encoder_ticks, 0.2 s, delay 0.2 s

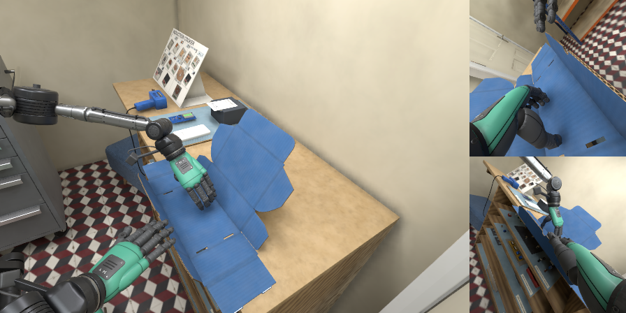R joints -15 16 -4 140 32 -63 -19, 386 -118 850, 26 18 -95, 78 54 31, 29, tips 56 104 74, 27 142 100, 4 154 101, -17 144 98, -40 123 85. L joints 67 30 -70 76 83 -50 -56, 592 40 818, 29 0 -96, -9 100 -2, 71, tips 15 -3 124, 21 -90 125, 4 -89 126, -12 -90 122, -28 -92 108. Torso joints 241. Base. Camera 394 -428 1366, 45 65 -61, 85 -52 7
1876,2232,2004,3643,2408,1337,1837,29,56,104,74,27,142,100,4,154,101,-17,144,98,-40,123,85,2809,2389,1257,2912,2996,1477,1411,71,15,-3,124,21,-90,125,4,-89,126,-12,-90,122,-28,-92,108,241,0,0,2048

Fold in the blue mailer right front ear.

1869,2191,2034,3634,2332,1372,1890,28,56,105,74,26,144,97,4,154,101,-17,145,98,-40,124,84,2797,2386,1258,2893,3008,1483,1388,56,21,-8,125,22,-83,125,4,-90,125,-12,-90,122,-28,-92,109,240,0,0,2048
